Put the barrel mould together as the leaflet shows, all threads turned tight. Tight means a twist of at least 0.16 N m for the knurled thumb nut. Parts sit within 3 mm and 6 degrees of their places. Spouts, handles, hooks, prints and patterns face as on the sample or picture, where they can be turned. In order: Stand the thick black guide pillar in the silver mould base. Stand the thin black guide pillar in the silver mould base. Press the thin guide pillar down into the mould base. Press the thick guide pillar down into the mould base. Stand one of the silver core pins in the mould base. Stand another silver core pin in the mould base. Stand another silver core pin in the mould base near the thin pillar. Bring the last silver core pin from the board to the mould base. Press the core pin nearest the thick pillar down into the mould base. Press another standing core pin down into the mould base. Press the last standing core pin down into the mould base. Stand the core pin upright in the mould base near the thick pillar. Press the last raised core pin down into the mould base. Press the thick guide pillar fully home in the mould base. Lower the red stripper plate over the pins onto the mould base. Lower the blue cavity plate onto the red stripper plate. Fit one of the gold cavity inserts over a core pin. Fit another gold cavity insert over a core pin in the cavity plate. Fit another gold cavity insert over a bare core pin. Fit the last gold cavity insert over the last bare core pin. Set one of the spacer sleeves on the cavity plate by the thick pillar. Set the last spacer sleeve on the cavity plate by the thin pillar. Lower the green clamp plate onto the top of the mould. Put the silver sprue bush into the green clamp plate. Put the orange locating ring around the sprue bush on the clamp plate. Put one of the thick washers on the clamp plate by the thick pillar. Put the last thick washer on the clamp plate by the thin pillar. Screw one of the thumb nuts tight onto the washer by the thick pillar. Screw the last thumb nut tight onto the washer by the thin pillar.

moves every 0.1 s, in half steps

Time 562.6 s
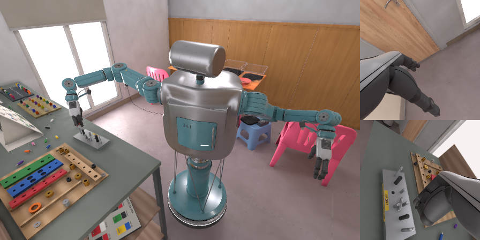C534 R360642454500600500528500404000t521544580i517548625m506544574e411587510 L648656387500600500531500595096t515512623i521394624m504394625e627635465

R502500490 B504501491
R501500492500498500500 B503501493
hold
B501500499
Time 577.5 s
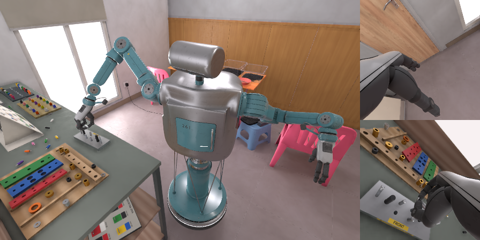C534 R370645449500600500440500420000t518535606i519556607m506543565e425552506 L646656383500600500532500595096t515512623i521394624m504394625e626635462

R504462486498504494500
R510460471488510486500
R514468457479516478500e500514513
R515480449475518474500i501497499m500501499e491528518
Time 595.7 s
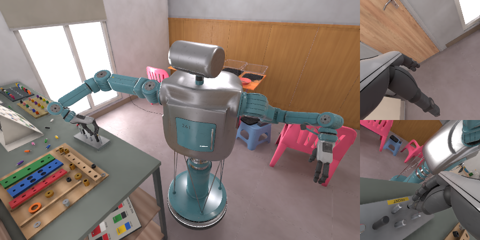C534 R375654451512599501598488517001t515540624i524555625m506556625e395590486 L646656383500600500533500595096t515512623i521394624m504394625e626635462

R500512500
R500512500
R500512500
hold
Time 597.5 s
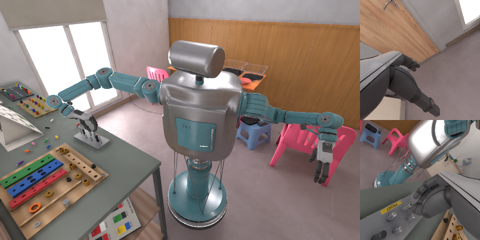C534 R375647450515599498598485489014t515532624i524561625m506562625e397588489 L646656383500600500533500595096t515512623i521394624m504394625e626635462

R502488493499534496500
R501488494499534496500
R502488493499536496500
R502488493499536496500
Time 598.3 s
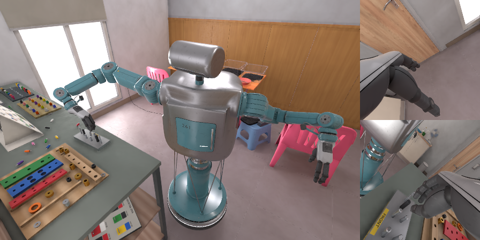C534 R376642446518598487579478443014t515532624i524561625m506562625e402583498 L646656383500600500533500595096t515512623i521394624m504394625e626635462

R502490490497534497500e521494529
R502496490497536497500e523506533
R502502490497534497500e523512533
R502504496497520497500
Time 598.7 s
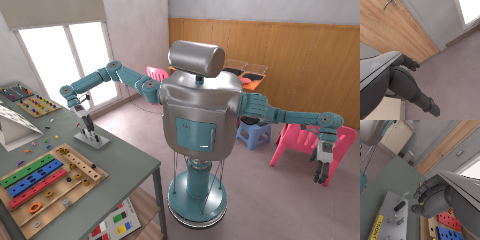C534 R376642444516597481562475426014t515532624i524561625m506562625e407583505 L646656383500600500533500595096t515512623i521394624m504394625e626635462

hold
hold
hold
Rt501500500i500501500
Rt515506499i501514502m501505502
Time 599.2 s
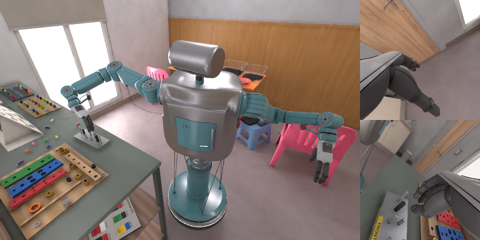C534 R377642444516597481562475425014t515532624i524562625m506562625e407584505 L646656383500600500533500595096t515512623i521394624m504394625e626635462

Rt538522491i503540499m501530506
Rt549540476i503567483m500561499
Rt537553462i501563475m498573485
Rt507555455m497559477
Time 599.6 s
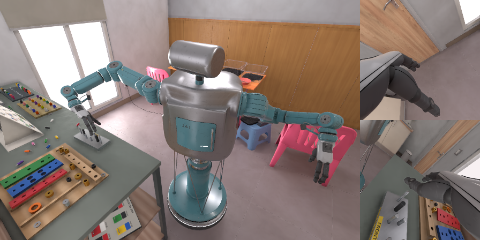C534 R377642444516597481562475426038t570575597i527629610m506628622e407584505 L646656383500600500533500595096t515512623i521394624m504394625e626635462

Rt494536469i499517487m498531482
Rt489517486i500507493m499512491
Rt494502500i497494506m499498501
Rt496488509i491464523m499456517
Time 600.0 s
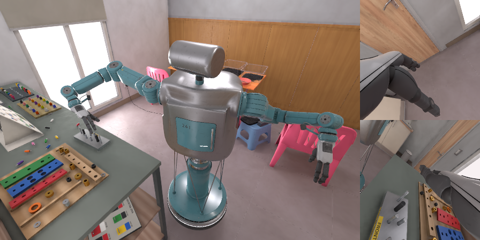C534 R377642444516597481562475426025t558601577i525636605m504645611e407584505 L646656383500600500533500595096t515512623i521394624m504394625e626635462

Rt490473513i491428527m500411501
Rt479460509i495420516m502406465
Rt467453496i499441502m502439453
Rt475467494
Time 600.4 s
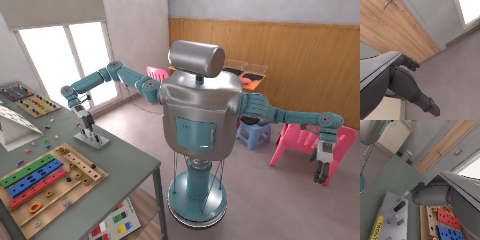C534 R377642444516597481562475426000t533558585i517554626m506545584e407584505 L646656383500600500533500595096t515512623i521394624m504394625e626635462

Rt484480496i500490497
Rt493493498i500495498m501499494
Rt497497498i500496499m501500495
R498502510i500497499
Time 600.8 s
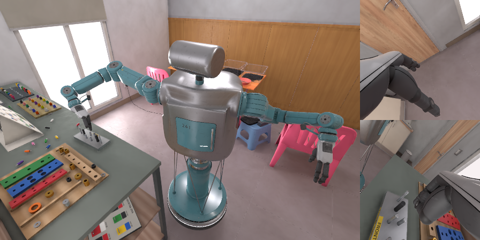C534 R377642444516597481562475426000t522545582i517548624m506544576e407584505 L646656383500600500533500595096t515512623i521394624m504394625e626635462

R497508521t499499498m500500498e508508509
R495522528i500501500e507522512
R493536529i500501501e506528511
R497538521i500500501e501524504
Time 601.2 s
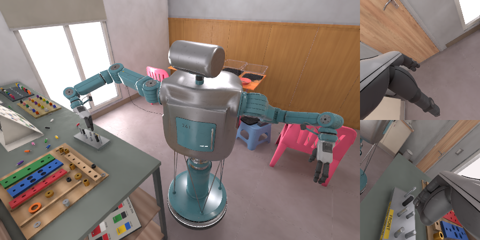C534 R376646449516597481562475426000t521544580i517547624m506544574e408587507 L646656383500600500533500595096t515512623i521394624m504394625e626635462

R499530511501500502500e498518501
R498522504i500501500
R498516501i500501500
R500514500
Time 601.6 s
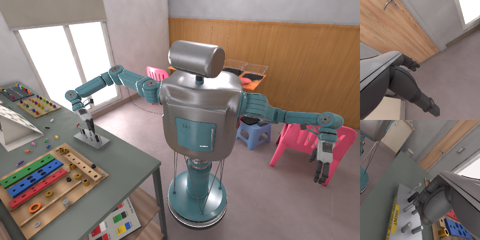C534 R375651450516597481562475426000t521544580i518546624m506544574e408590507 L646656383500600500532500595096t515512623i521394624m504394625e626635462

R498518501500500500500
R497526503i500501500
R497532503
R497536505i499501500
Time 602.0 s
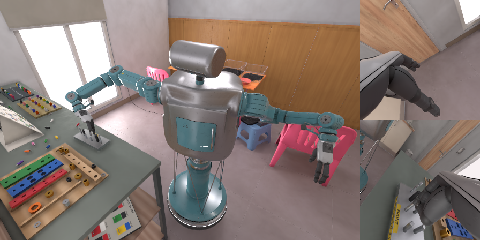C534 R375653450516597480562474426000t521544580i518547624m506544574e408591507 L646656383500600500533500595096t515512623i521394624m504394625e626635462

R497536505
hold
R495532504
hold
Ri499501500
R495530504i499502501
R497524503
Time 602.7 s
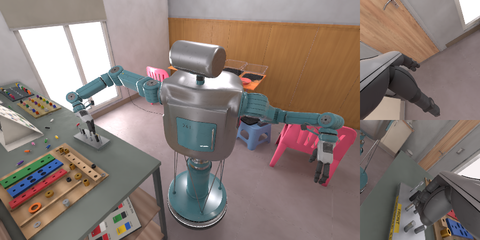C534 R375654451516596479562473426000t521544580i517547624m506544574e407591506 L646656383500600500533500595096t515512623i521394624m504394625e626635462

R497516503
R499508498i499502501
R500500497
R500494497i500501500
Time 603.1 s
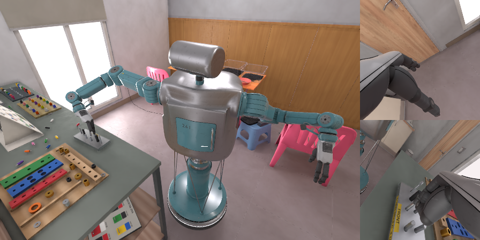C534 R375653451516597481562475426000t521544580i517549625m506544574e408591507 L646656383500600500532500595096t515512623i521394624m504394625e626635462

R499490498501500502500
R494476492505500506500i500499500
R487462482510500509500i500497499
R479454468518500516500i500497499
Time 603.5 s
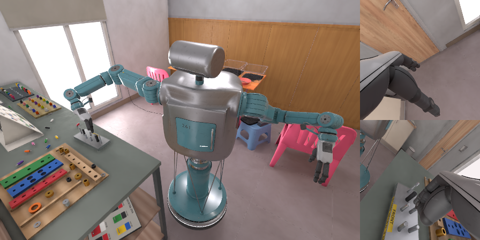C534 R374650450513598483563479425000t521544580i517550625m506544574e408589507 L646655383500600500533500595096t515512623i521394624m504394625e626635462

R470454457524500519500i500499500
R468468459521500516500
R476486468515500511500
R486496483508500506500
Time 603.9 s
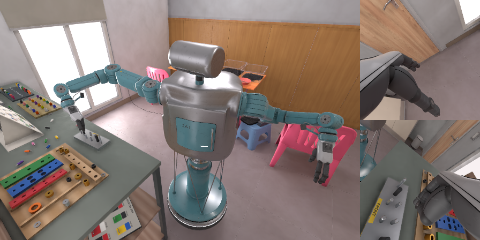C534 R368642442502600498564497423000t521544580i517548625m506544574e404586501 L646656383500600500533500595096t515512623i521394624m504394625e626635462

hold
hold
hold
R499502514495500497500
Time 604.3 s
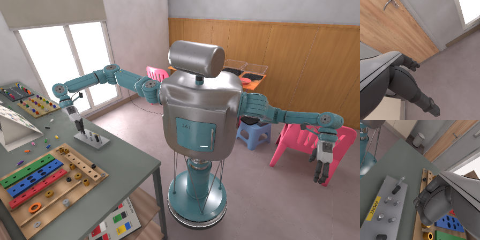C534 R367641441500600500564500423000t521544580i517548625m506544574e403586500 L646656383500600500533500595096t515512623i521394624m504394625e626635462

R499506530489500493500
R497518547485502489500
R495532554483500486500
R495540554482500484500
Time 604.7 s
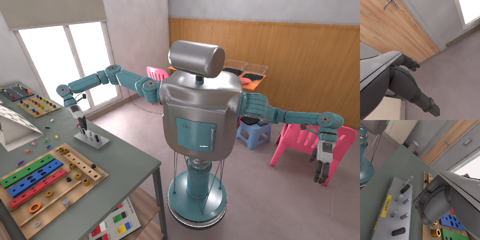C534 R366645449507599490563488424000t521544580i517548625m506544574e405588503 L646656383500600500533500595096t515512623i521394624m504394625e626635462

R496540548483500486500
R497536534488500489500
R498530517492500494500e495520494
R499520506e496522498
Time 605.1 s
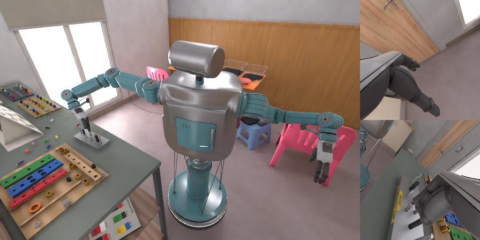C534 R366653456515597480562475425000t521544580i517548625m506544574e404592502 L646656383500600500532500595096t515512623i521394624m504394625e626635462

R500514503
R498516501
R496522501
R496522501
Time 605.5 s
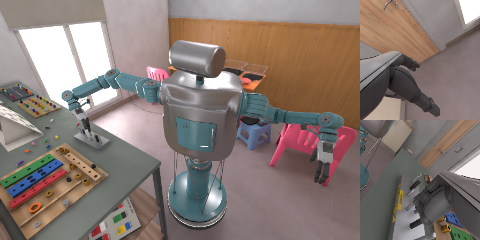C534 R366654456516596479562474426000t521544580i517548625m506544574e403594501 L646656383500600500533500595096t515512623i521394624m504394625e626635462

hold
hold
R498516501
R498512501
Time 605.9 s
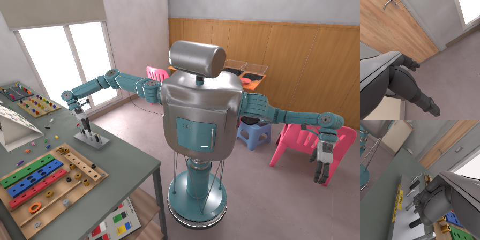C534 R366654456516597479562474426000t521544580i517548624m506544574e403594501 L646656383500600500533500595096t515512623i521394624m504394625e626635462

R498506501
R500500500
R500498500
R502494499
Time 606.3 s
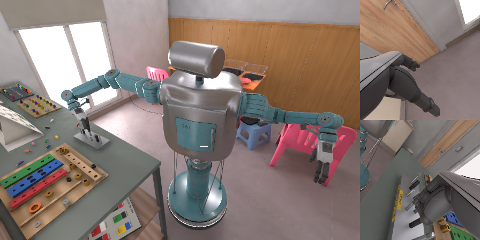C534 R366653456516597480562475425000t521544580i517548625m506544574e404594502 L646656383500600500532500595096t515512623i521394624m504394625e626635462

R511486494
R521482485
R536488478
R545498473
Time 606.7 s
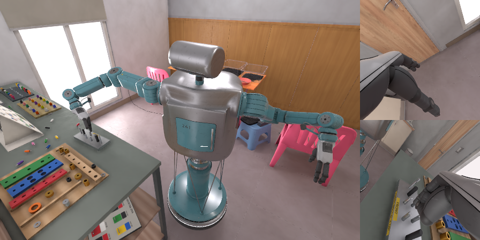C534 R371651453515597480562475425000t521544580i517548625m506544574e406592505 L646656383500600500533500595096t515512623i521394624m504394625e626635462

R536510478
R521518488
R508518494
R500514500
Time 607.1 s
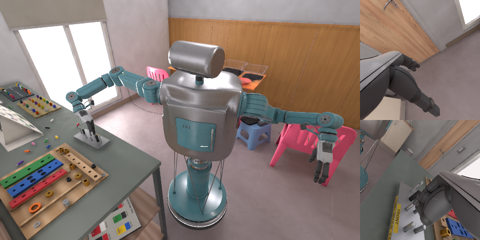C534 R375653450515597480562475425000t521544580i517548625m506544574e408592507 L646656383500600500533500595096t515512623i521394624m504394625e626635462

R498516504
R498520507
R497520505
R497520505
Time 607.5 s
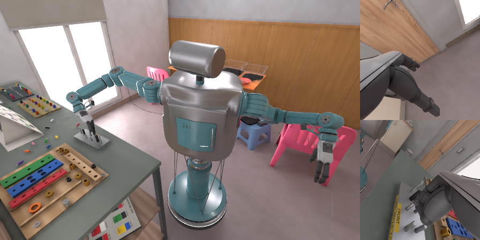C534 R375654450516597479562474426000t521544580i517549625m506544574e408592507 L646656383500600500533500595096t515512623i521394624m504394625e626635462

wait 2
R498516504i500498499
R498510501
R498506501
R498500501i501495498
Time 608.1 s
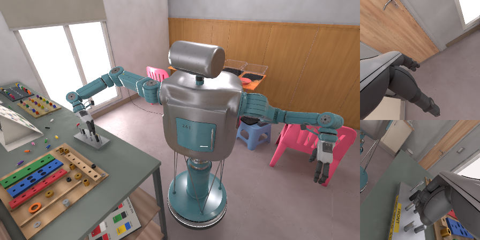C534 R375654450516597480562474426000t521544580i517549625m506544574e408592507 L646656383500600500532500595096t515512623i521394624m504394625e626635462

R498496501i501496499
R500492500i501496499
R506484495i501496499
R513476487i499500500
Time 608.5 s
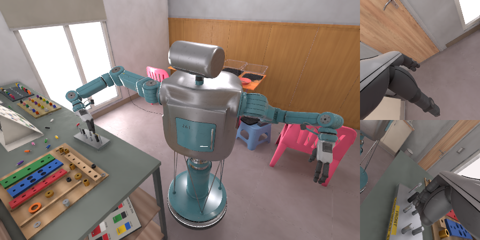C534 R376651450516597480562475425000t521544580i518545624m506544574e409592508 L646656383500600500533500595096t515512623i521394624m504394625e626635462

R521476475i499502501
R527484467
R522498474
R513510484
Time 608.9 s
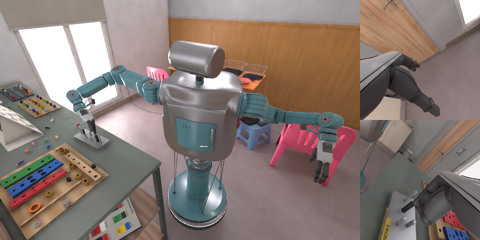C534 R380649444515597480562475425000t521544580i517547624m506544574e410590509 L646656383500600500533500595096t515512623i521394624m504394625e626635462

R505516493
R502514499
R500518500
R499524498i500502501
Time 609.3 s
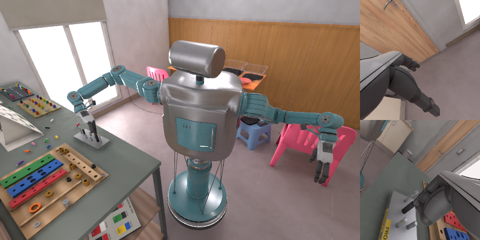C534 R381650443516597479561474426000t521544580i517547624m506544574e410591509 L646656383500600500533500595096t515512623i521394624m504394625e626635462

R498526501i500502501
hold
hold
hold
R495534504
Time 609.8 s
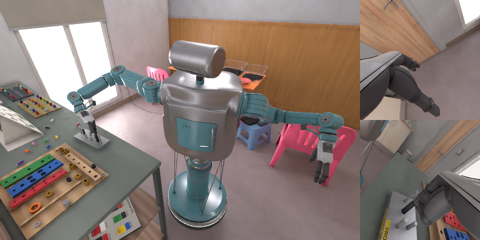C534 R381650443516596479561473426000t521544580i517549625m506544574e409591509 L646656383500600500533500595096t515512623i521394624m504394625e626635462

R497542505
R497544505
Ri500499500
R494504499500500500500
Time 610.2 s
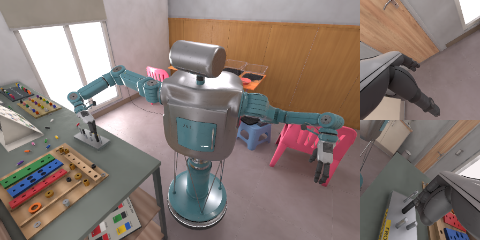C534 R381650443517596478561472426000t521544580i517550625m506544574e409591509 L647656383500600500533500595096t515512623i521394624m504394625e626635462

hold
Ri500496499
Ri500497499
R500506500i500497499
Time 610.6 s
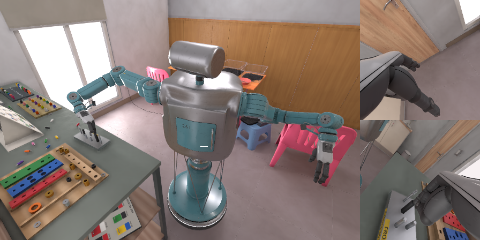C534 R381650443517596477561472426000t521544580i517549625m506544574e409592509 L646656383500600500532500595096t515512623i521394624m504394625e626635462

R500506500503500500500i500497499
R500506500507498502500
R500506500507498502500
R501506502
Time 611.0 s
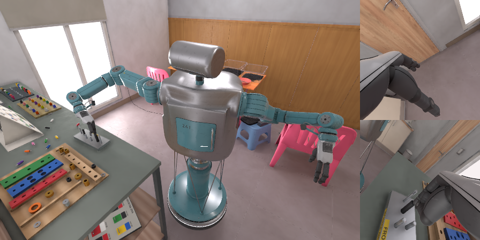C534 R381650443516597480562474426000t521544580i517548625m506544574e409591508 L646656383500600500532500595096t515512623i521394624m504394625e626635462

R501504502503500500500
R500500503
R498490501504500502500
R496476495508500506500
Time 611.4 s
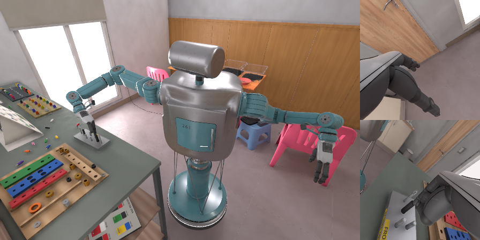C534 R381649443516597482562476425000t521544580i517546624m506544574e409590509 L646656383500600500533500595096t515512623i521394624m504394625e626635462

R491468486515500511500i500501500
R482466478520500517500
R480474475523500518500
R479488478518500516500
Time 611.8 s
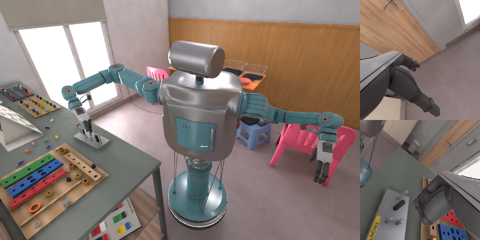C534 R377643440505600495563493423000t521544580i518545624m506544574e407587506 L646656383500600500533500595096t515512623i521394624m504394625e626635462

R486498483512500511500
hold
R497500497501500502500
hold
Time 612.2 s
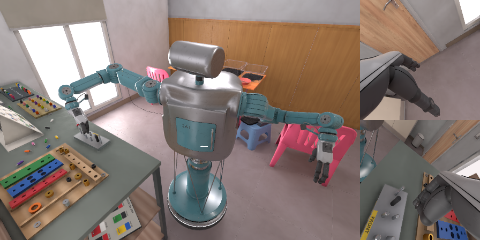C534 R375642438500600500564500423000t521544580i518545624m506544574e406586504 L646656383500600500533500595096t515512623i521394624m504394625e626635462

hold
R509502511492506494500
R519504520484510487500
R522514526479514484500i500502501
